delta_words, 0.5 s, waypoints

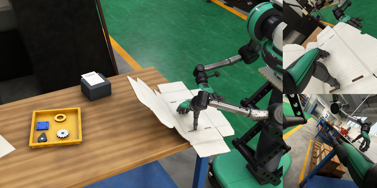R 395 1217 1616, 10 88 -46, 19 -47 -86, 30, tips 56 103 74, 27 143 96, 4 153 102, -18 145 97, -40 124 84. L 253 1108 1378, -3 100 3, 29 3 -96, 96, tips 15 14 123, 21 -105 124, 4 -105 125, -13 -107 121, -28 -103 103. Base. Camera 1973, 1 57 82, 100 -2 0

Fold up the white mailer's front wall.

R right 1 up 30 near 6 tipaway 0 close 1i500500500m500500500r500500500l500500500 L right 1 down 14 near 1 tipnear 1 tipright 1t501497501i500499499m500497502r500500500l500499500 B500500500
